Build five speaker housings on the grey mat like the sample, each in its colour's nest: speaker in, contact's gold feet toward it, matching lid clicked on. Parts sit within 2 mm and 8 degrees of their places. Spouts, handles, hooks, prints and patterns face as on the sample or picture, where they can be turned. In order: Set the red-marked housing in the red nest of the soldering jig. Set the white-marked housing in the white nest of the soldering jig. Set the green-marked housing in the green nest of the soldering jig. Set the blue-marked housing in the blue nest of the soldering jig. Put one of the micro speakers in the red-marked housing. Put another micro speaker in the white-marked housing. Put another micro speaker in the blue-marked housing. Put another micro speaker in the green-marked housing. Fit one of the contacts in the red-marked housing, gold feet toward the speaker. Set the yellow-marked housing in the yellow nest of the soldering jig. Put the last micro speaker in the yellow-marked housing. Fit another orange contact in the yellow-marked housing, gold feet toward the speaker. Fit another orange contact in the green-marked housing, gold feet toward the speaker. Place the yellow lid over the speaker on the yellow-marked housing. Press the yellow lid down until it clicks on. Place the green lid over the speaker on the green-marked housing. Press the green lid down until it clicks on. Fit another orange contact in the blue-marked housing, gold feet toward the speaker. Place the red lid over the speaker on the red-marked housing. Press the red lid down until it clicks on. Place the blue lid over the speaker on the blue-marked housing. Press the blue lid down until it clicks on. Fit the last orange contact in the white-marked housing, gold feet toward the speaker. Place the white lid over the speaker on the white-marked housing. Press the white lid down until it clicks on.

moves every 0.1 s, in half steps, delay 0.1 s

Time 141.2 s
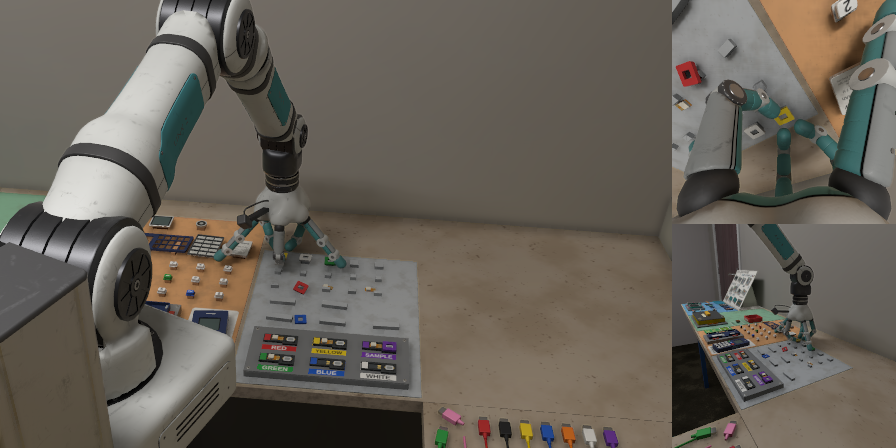C532 R482706544500600500503500600025t500479632i612464630m512517633r488516633l388463630e464576470

hold
R502498497
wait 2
Rt500503500i501500499m498497500r502497500
Rt500505500m497496500r503496500
Rm497496500r503496500
Rt500505500m497496500r503496500
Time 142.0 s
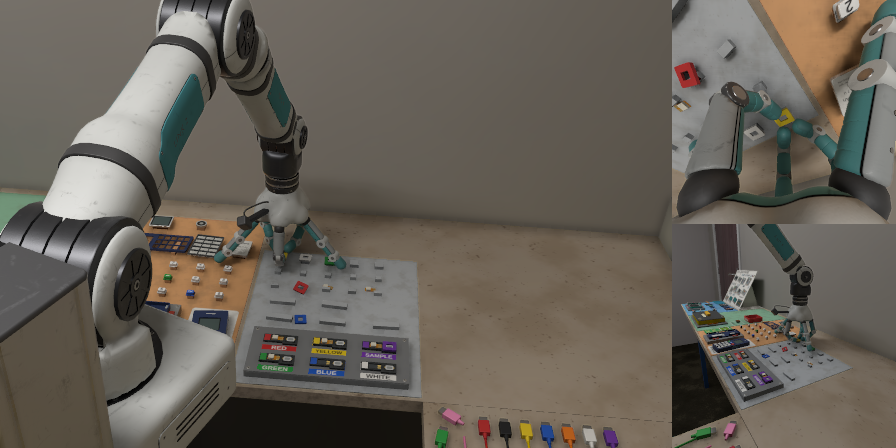C532 R482707544500600500503500600019t500482633i611464631m510514633r490514633l388463630e464576470

Rt500501499m499499499r501499499
Ri500500499r501499498l502501501
Ri499500500l502501502
Rl503501503
Ri501500499r500499499l504501504
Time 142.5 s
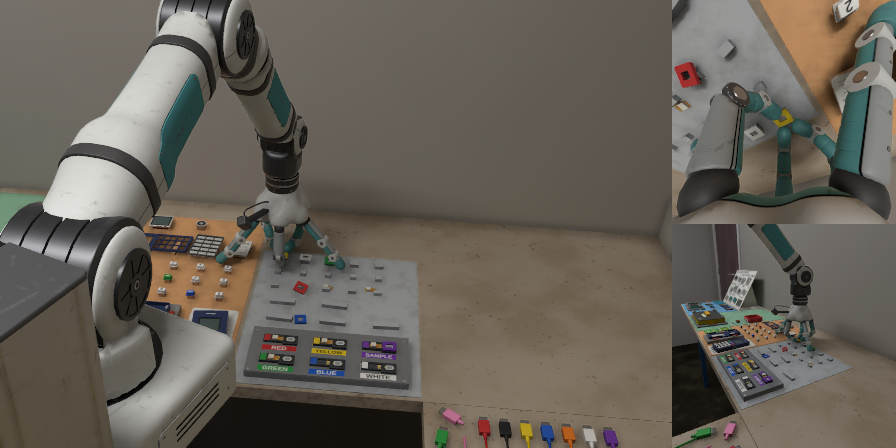C532 R482707544500600500503500600018t500482633i607465634m510514633r490514633l389464631e464576470

Rl503501502
hold
R501492498
R501484498
R505476489
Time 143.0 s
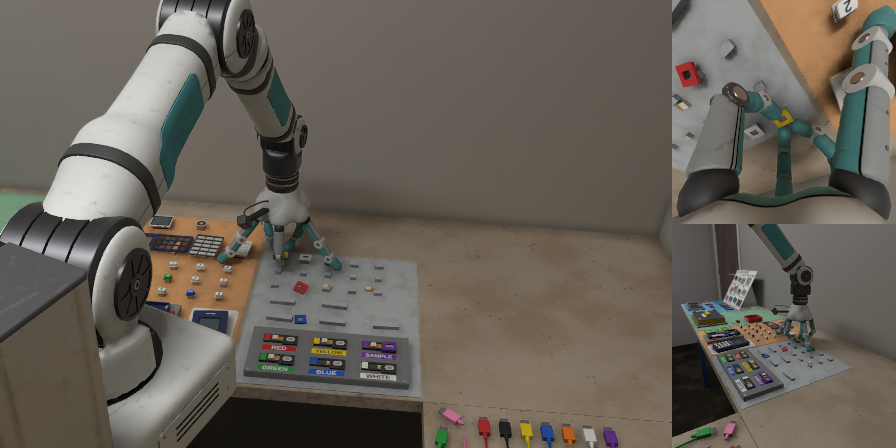C532 R482706544500600500503500600019t500482633i606466636m510514633r490514633l396466637e464576470

R511468472
R525470447500502500500
R536484421
R543496404
R545500401499502502500
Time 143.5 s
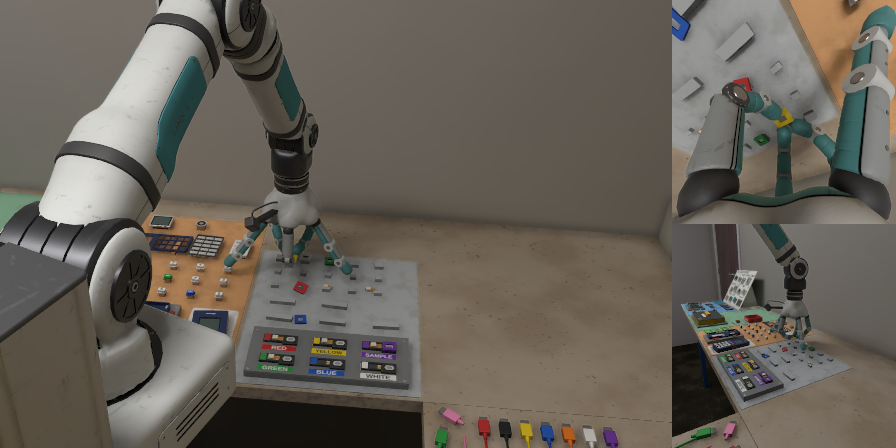C532 R488701531500600500504500600019t500482633i606466636m510514633r490514633l396466637e467565464

R545500401
R545500401
R546500399500502500500
R546502399
R545504401
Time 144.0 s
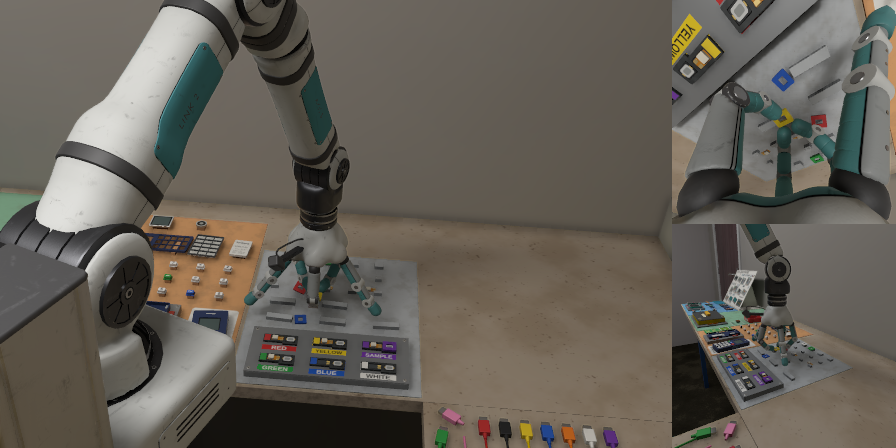C532 R500701504499600501505499600019t500482633i606466636m510514633r490514633l396466637e475555453

R545506401498502499500
R539506413t500502499m500498499r499499500l495498496
R527504436
R515502462
hold
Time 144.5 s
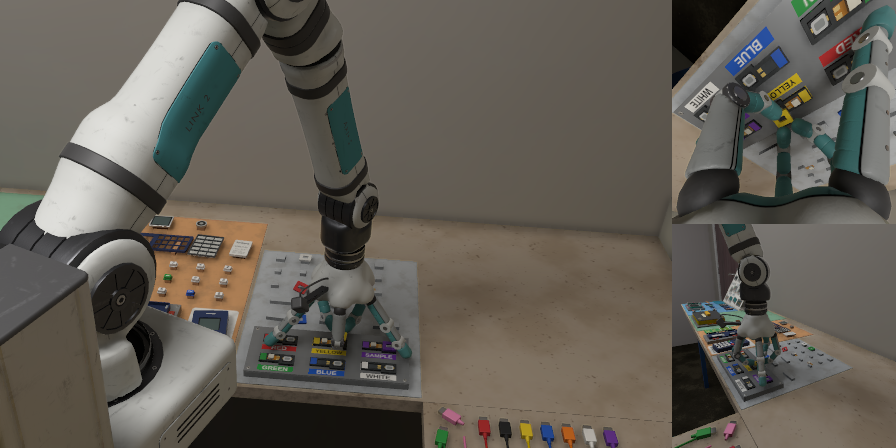C532 R510703482500600500506500600019t500482633i606466636m511514633r489514633l393465634e483550444

hold
hold
hold
hold
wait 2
R499498497500486500500
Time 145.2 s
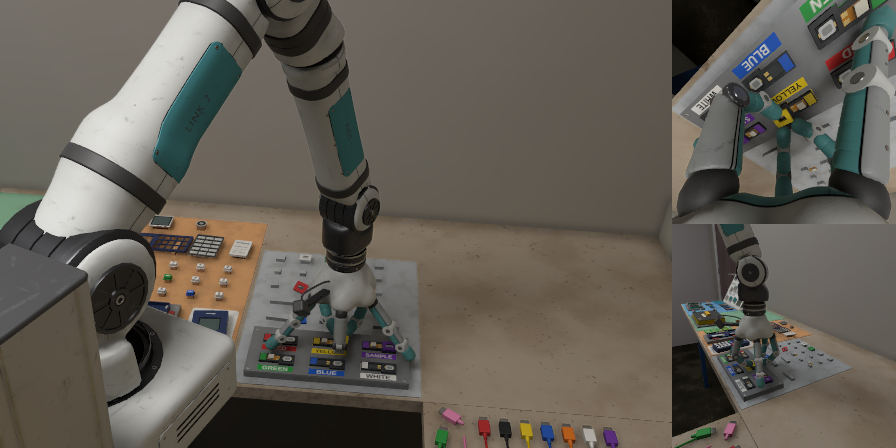C532 R510703482500600500506500600019t500482633i606466636m511514633r489514633l392464633e483549444

R498498496500474500500
R498500496500480500500
R498502499
R500504500
R501504498
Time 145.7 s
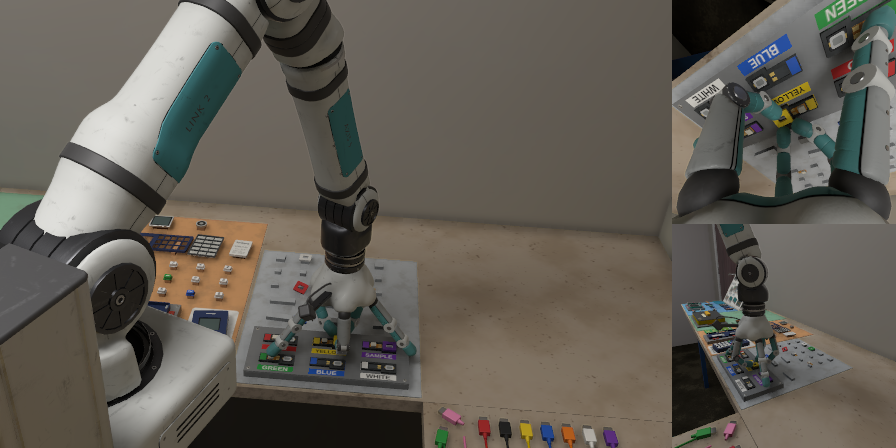C532 R510703481500600500493500600019t500482633i606466636m511514633r489514633l392464633e483550444

hold
hold
Rt500501499i504498497m499499499r500499500
Ri501500499r500499500
Rt500499500i499500500m500501500r500501500
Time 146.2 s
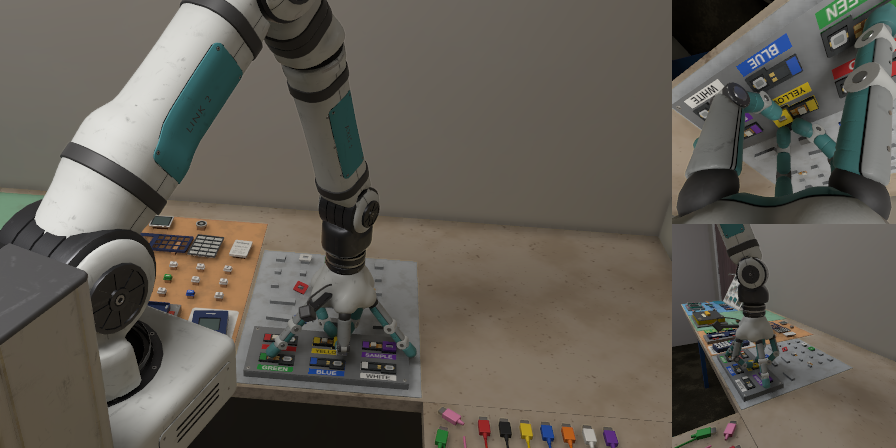C532 R510704481499600499494501600019t500482633i608465634m511514633r489514633l392464633e483550444

Rm501501500r499501500
Rt500498500
Rm501501500r499502500
Rt500498500i499500501m502502500r498502500
hold
Ri499501502r499501500
hold
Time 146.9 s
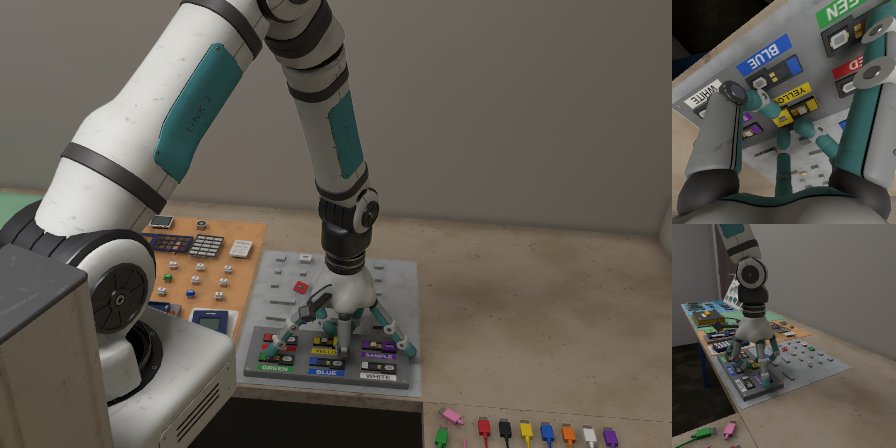C532 R510704481500600500494500600025t500480633i607465634m513516633r487516633l392464633e483550444

Ri498501502
Ri497501502
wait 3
Ri499500501
Ri498501502
Ri498500501
Ri496501502
R499494497i495501503
R499490497i496501503
